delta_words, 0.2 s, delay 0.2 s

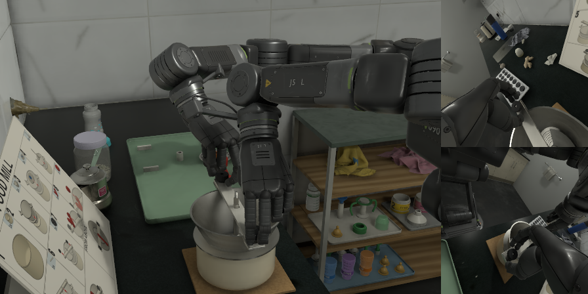R -1 436 845, 1 100 -1, 74 -1 -67, 34, tips 15 22 124, 24 71 125, 6 71 126, -10 40 66, -22 39 59. L 48 434 657, 0 100 1, -9 -1 100, 34, tips 15 -22 124, 24 -71 125, 7 -72 125, -10 -40 66, -21 -39 59. Base. Camera 589, 0 41 91, 100 1 0

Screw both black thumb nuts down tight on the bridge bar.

R right 0 ccw 4 open 1t500500500m500500500r500500500l500500500 L right 1 ccw 4 close 1t500501500i500501500m500500500r500500500l500500500 B500500500
